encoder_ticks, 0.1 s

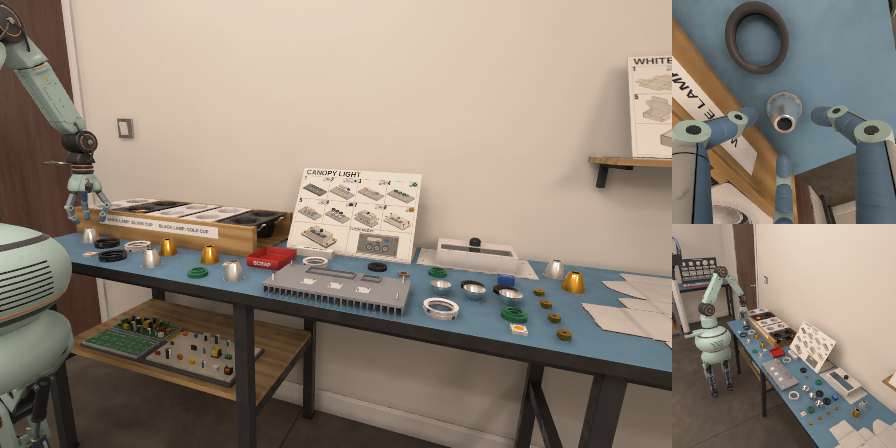R joints 74 28 123 17 29 -120, 89 -395 883, 0 1 -100, 85 52 0, 62, tips 0 -39 147, 34 20 147, -34 19 146. Torso joints 273. Base. Camera -1078 423 1150, 32 -92 -22, -94 -33 3
2893,2362,3444,2236,2376,678,62,0,-39,147,34,20,147,-34,19,146,273,0,0,2048

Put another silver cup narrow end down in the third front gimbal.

2892,2366,3443,2238,2373,678,62,0,-39,147,34,20,146,-34,20,146,273,0,0,2048
